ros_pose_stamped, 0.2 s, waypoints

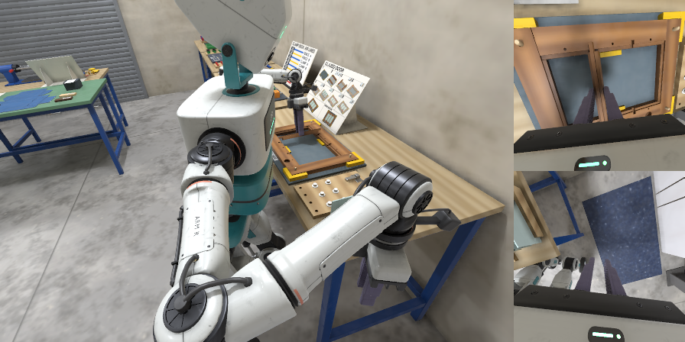R 371 -364 134, 0 0 -100, 0 -100 0, 24. L 217 468 46, 11 -23 -97, 43 -87 26, 22. Base. Camera 243 -660 629, -18 79 -58, 98 17 -7
right_pose: {position: {x: 0.3710, y: -0.3644, z: 0.1341}, orientation: {x: -1.000, y: 0.002, z: 0.000, w: 0.002}}
right_gripper: {position: 0.0239}
left_pose: {position: {x: 0.2169, y: 0.4677, z: 0.0460}, orientation: {x: 0.966, y: 0.225, z: 0.028, w: 0.126}}
left_gripper: {position: 0.0224}
base: {forward: 0.0000, left: 0.0000, turn_left: 0.000}

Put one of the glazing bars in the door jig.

right_pose: {position: {x: 0.3708, y: -0.3646, z: 0.1341}, orientation: {x: -1.000, y: 0.002, z: 0.000, w: 0.002}}
left_pose: {position: {x: 0.2169, y: 0.4671, z: 0.0454}, orientation: {x: 0.966, y: 0.225, z: 0.029, w: 0.126}}
left_gripper: {position: 0.0000}
